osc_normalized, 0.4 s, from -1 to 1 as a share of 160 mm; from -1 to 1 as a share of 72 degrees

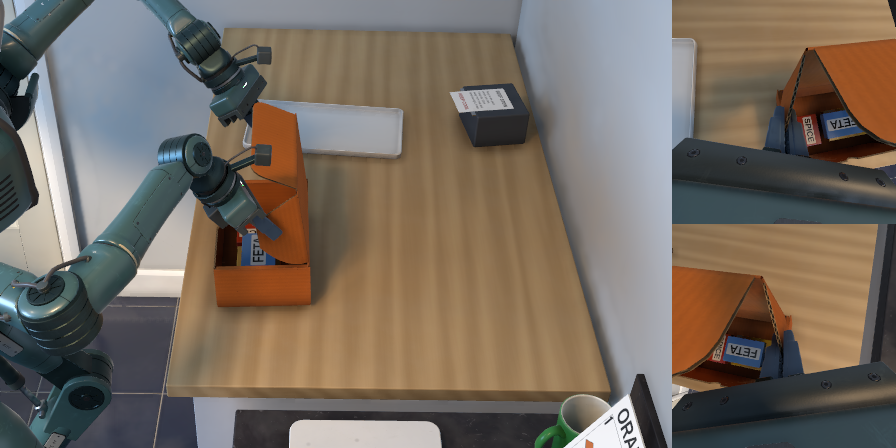R 550 -121 175, 58 17 -80, 35 -94 4, 2. L 550 130 174, 57 -19 -80, -37 -93 -5, 2. Base. Camera 558 -1332 1187, 6 77 -64, 100 -5 3

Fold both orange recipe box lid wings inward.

[-0.077, 0.123, -0.074, 0.058, -0.123, -0.287, 1.00, -0.085, -0.125, -0.070, -0.061, -0.127, 0.292, 1.00, 0.000, 0.000, 0.000]
